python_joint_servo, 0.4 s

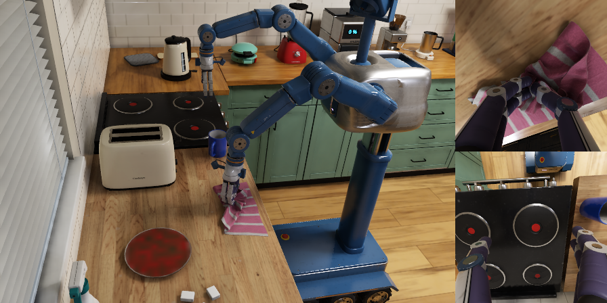R joints 135 0 60 0 -73 -90, 660 -225 202, 0 0 -100, 0 100 0, 126, tips 0 -75 146, 12 74 147, -12 74 147. L joints 123 12 73 -16 -45 53, 651 337 25, 7 10 -99, -61 -78 -12, 0, tips 0 7 147, 12 -7 149, -12 -6 148. Torso joints 751. Camera 908 1398 931, -18 -82 -54, -98 19 5
right.servo_j([2.349, 0.000, 1.053, 0.000, -1.279, -1.571])
right.gripper.move(0.126)
right.move_thumb(0.000, -0.075, 0.146)
right.move_index(0.012, 0.074, 0.147)
right.move_middle(-0.012, 0.074, 0.147)
left.servo_j([2.155, 0.203, 1.275, -0.273, -0.785, 0.919])
left.gripper.move(0.000)
left.move_thumb(0.000, 0.007, 0.147)
left.move_index(0.012, -0.007, 0.149)
left.move_middle(-0.012, -0.006, 0.148)
torso.move(0.751)

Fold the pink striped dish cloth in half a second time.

right.servo_j([2.347, 0.001, 1.049, 0.000, -1.280, -1.571])
left.servo_j([2.150, 0.245, 1.186, -0.178, -0.936, 0.802])
left.move_thumb(0.000, -0.011, 0.138)
left.move_index(0.012, 0.008, 0.142)
left.move_middle(-0.012, 0.008, 0.141)
